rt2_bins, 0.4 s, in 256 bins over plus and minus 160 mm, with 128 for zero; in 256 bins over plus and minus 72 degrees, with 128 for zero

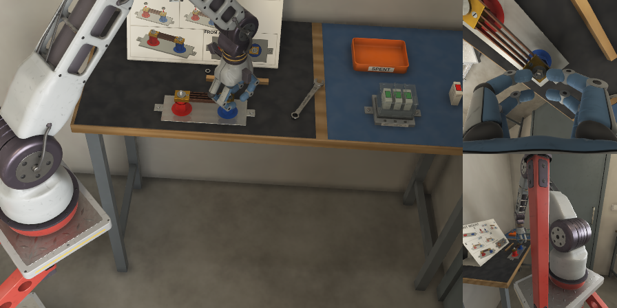R 800 -4 912, 0 0 -100, 100 6 0, 19, tips 18 -18 130, 18 17 130, -18 17 130, -18 -17 131. Base. Camera 66 -836 2095, 41 46 -78, 77 -63 3

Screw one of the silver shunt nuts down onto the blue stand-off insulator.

0 137 135 128 128 128 211 217 128 128 128 128 128 128 128 128 128 128 128 128 128 128 128
